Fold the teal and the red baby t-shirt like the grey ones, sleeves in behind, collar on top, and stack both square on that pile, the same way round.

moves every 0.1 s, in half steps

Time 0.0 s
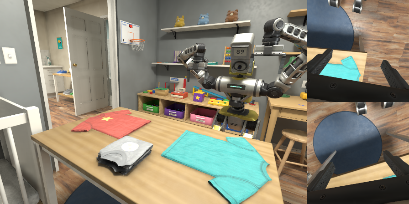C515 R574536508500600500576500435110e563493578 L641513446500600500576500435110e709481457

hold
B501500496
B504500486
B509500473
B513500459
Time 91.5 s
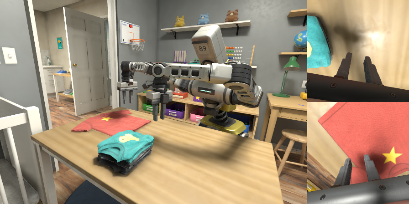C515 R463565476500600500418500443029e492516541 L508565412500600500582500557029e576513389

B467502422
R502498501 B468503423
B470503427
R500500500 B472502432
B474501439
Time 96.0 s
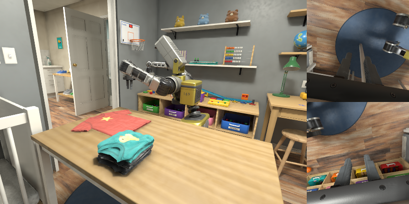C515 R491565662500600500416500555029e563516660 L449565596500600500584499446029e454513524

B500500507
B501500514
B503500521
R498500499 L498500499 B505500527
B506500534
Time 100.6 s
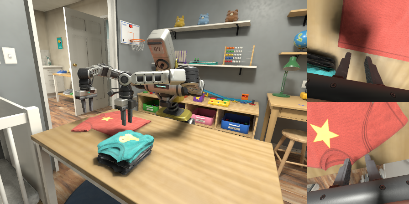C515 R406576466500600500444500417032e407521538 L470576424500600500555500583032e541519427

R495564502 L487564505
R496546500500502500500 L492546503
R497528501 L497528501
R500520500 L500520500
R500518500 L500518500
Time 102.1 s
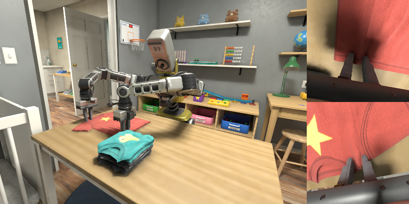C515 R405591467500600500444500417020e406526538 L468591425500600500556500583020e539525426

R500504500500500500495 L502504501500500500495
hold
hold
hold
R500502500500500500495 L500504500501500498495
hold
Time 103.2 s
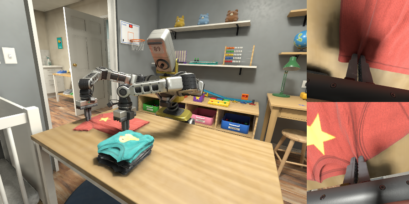C515 R405591467500600500444500417005e406526538 L468590425500600500556500583005e539525426

hold
R500504500502500501497 L500504500500500500497
Re502496496
hold
hold
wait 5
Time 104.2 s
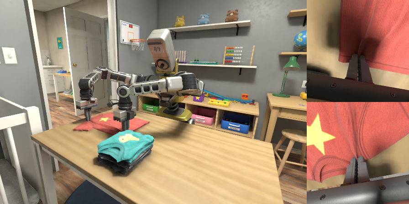C515 R405591467500600500444500417004e406526538 L468590425500600500556501583004e539525426

R498482499497500501500 L501484498499500502500
R498460499495500502500 L501462498497500503500
R499444497494500504500 L501446498494500504500
R499442497493500506500 L500442496491500505500
R497438497490500507500e505474518 L499438493490500507500
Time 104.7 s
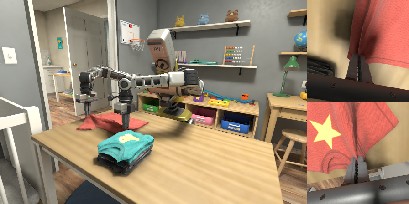C515 R405582466498600496444496418004e406522541 L468582425498600496556504583004e541520427

R497434497488500508500e507472519 L498432495488500508500e515458511
R496428494487500509500 L497426492485500509500e516454514
R492422488483500512500 L493422486484500510500e516456514
R489416482481500513500 L491418481482500511500
R487414481480500515500 L488416479478500514500
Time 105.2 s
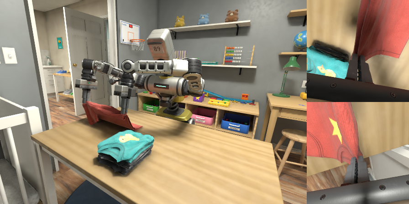C515 R403563464489598483445480419003e408515545 L466563422489598484555520581004e545509430

R486416478480500515500 L485416475477500516500
R483420475477500516500 L484420473477500516500
R479422468475500517500 L480422467475500515500
R475424464475500517500 L473424463475500517500
R472426461475500517500 L471428458475500517500
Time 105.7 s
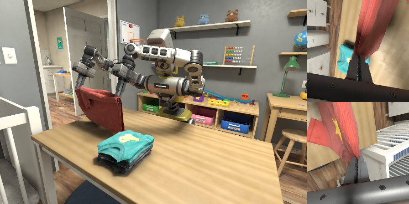C515 R398538456474589462450454427003e410510546 L461539414474589462550547573004e547501434

R472432456475500517500 L470432455475500517500
R472442456475500517500e509486491 L470440455475500517500
R471448458477500516500e509486489 L470448455477500516500
R471452458480500515500 L472454456481500513500
R471458458481500513500 L472458456482500511500
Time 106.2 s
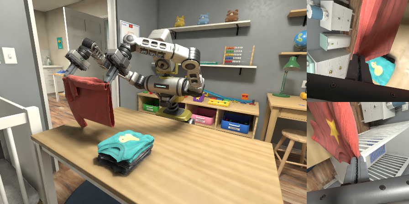C515 R390523445462574444459433439003e412507543 L453523402462574444541567561004e544498438

R472466456483500512500 L473464459482500511500
R473472459484500510500 L472472461484500510500
R476482462488500508500 L476482462487500509500
R477492468490500507500 L477492468490500508500
R480494471490500507500 L481496469490500507500
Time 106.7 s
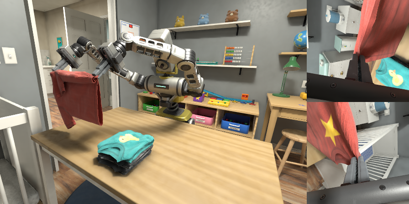C515 R383516434456563436465422448003e414507537 L446516392456562436535578552004e539500439

R481496474490500507500 L482496472491500505500
R481498474493500506500 L481496474494500504500
R484498477496500505500 L484498477494500504500
R491500487497500501500 L491500487
R497500497
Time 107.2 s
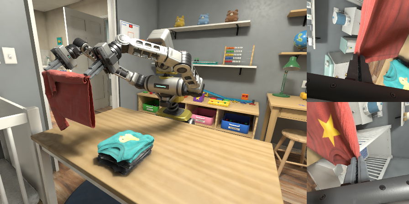C515 R379516428454558433468418452003e414508532 L442516385454557432532582547004e535503439

hold
L503500499
hold
hold
hold
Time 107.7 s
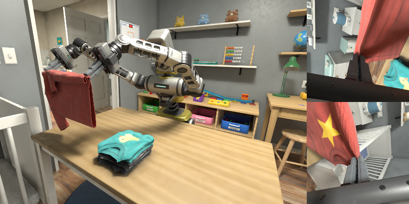C515 R379516428454558432468418452003e414508532 L442516385454557432532582547004e535503439

hold
hold
hold
hold
hold
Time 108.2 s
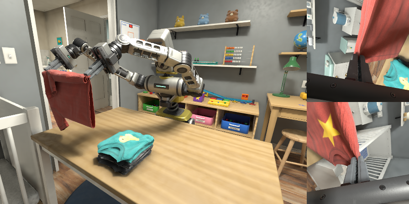C515 R379516428454558432468418452003e414508532 L442516385454557432532582547004e535503439

hold
hold
hold
hold
hold
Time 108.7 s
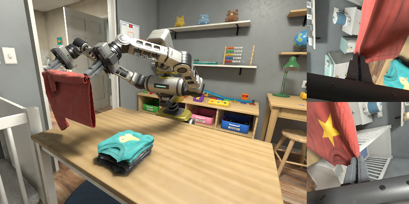C515 R379516428454558432468418452003e414508532 L442516385454557432532582547004e535503439

hold
hold
hold
hold
hold
R504510506 L504510506503500499500
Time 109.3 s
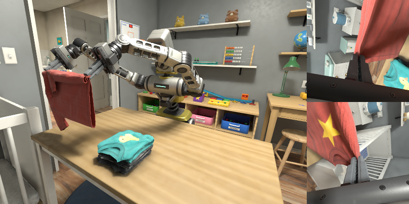C515 R379516428454558432468418452003e414508532 L442516385454557432532582547004e535503439

R509520513503500499500 L509520515
R513524519 L513526519503500497500
R514526522503500497500 L514526522503500497500
R514530526504500495500 L517528525503500497500e522488495
R518532528506500496500 L519532526503500497500
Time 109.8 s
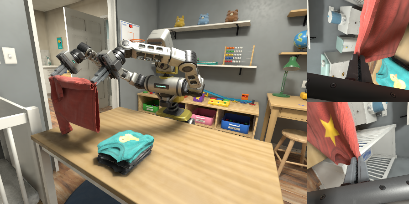C515 R383523434455561434466421450003e412510538 L446523391455560434534580550004e540501437

R521534532506500496500 L522534530506500496500
R523536535504500495500 L525536536507500494500
R527540541505498494500e491508540 L529538542507500494500
R531540547506498492500e492508545 L530542545509498495500
R533542548506498492500 L531544547510498493500
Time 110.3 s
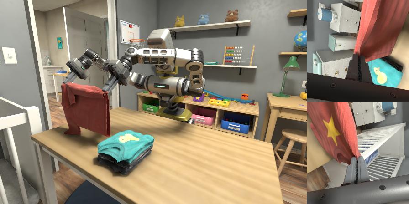C515 R390533445460566437462425446003e409513548 L453534402458566438537575555004e548500435

R532546550509498491500 L532544550510500493500
R532548550509498491500 L535546549510500493500
R533548548509498491500 L535548549510500493500
R532550550509498489500 L534550551510500492500
R533552553508498488500 L536552552510500492500
